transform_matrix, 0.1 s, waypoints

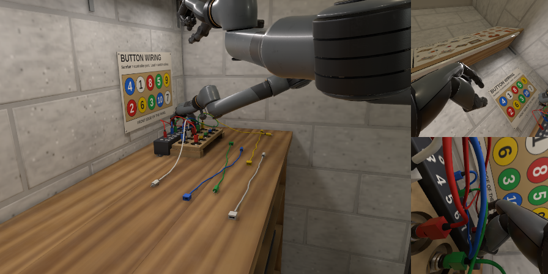R 815 -292 933, 34 -50 -80, 94 28 22, 36, tips 13 13 118, 27 86 120, 6 44 74, -13 40 66. L 541 121 1290, 71 -42 -57, -49 30 -82, 12, tips 16 -27 124, 25 -66 125, 6 -44 75, -13 -40 67. Base. Camera 153 840 1226, 42 -87 -27, -90 -43 -2
right matrix: -0.111 0.935 0.336 0.815 0.821 0.276 -0.499 -0.292 -0.560 0.221 -0.799 0.933; gripper: 0.036; thumb: 0.013 0.013 0.118; index: 0.027 0.086 0.120; middle: 0.006 0.044 0.074; ring: -0.013 0.040 0.066
left matrix: -0.511 -0.492 0.705 0.541 -0.860 0.296 -0.416 0.121 -0.004 -0.819 -0.574 1.290; gripper: 0.012; thumb: 0.016 -0.027 0.124; index: 0.025 -0.066 0.125; middle: 0.006 -0.044 0.075; ring: -0.013 -0.040 0.067
base: 0.000 0.000 0.000

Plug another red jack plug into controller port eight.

right matrix: -0.111 0.937 0.332 0.815 0.824 0.273 -0.497 -0.293 -0.556 0.219 -0.802 0.929; gripper: 0.050; thumb: 0.020 -0.002 0.120; index: 0.027 0.086 0.121; middle: 0.006 0.044 0.078
left matrix: -0.511 -0.493 0.704 0.543 -0.860 0.297 -0.416 0.121 -0.004 -0.818 -0.575 1.289; thumb: 0.016 -0.027 0.123; index: 0.026 -0.066 0.125; middle: 0.006 -0.044 0.076; ring: -0.013 -0.041 0.067
base: 0.000 0.000 0.001
